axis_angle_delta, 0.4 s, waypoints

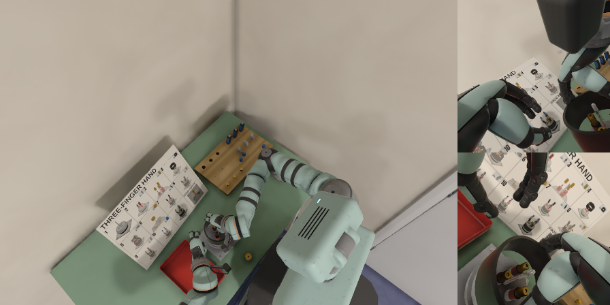R 386 -31 925, 0 -1 -100, 99 -14 0, 81, tips 13 -21 98, 18 95 100, 4 94 104. L 407 51 972, 29 -47 -83, -79 37 -48, 24, tips 13 -21 104, 18 -58 105, 4 -58 105. Base. Camera 130 259 2086, 30 -44 -85, -84 -54 -1

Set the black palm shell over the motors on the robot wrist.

right position: 0.1 0.0 -2.2; rotation: 0.87 0.33 0.36 0.1; thumb: -0.4 0.9 0.3; index: -0.1 -1.8 0.5; middle: 0.1 -1.7 0.2
left position: 0.0 0.0 0.0; gripper: 2.4; thumb: 0.0 0.0 0.0; index: 0.0 0.0 0.1; middle: 0.0 0.0 0.0
